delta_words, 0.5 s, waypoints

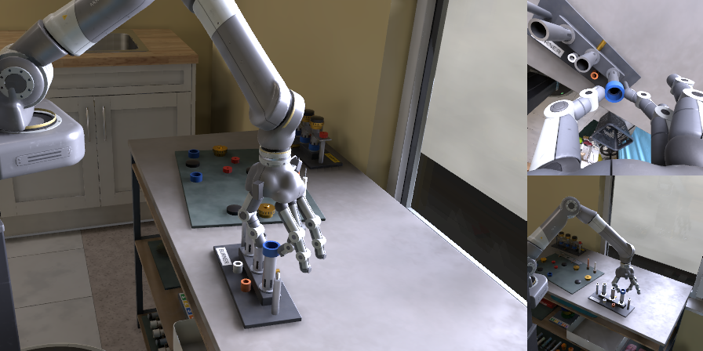R 54 613 1016, 4 100 -3, 83 -5 -55, 31, tips 0 -29 176, 30 94 176, 0 25 178, -30 94 176. Base. Camera 759, 3 42 91, 100 -6 0

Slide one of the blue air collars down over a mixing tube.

R down 7 close 14t500508498i500500500m500488497r500500500 B500500501
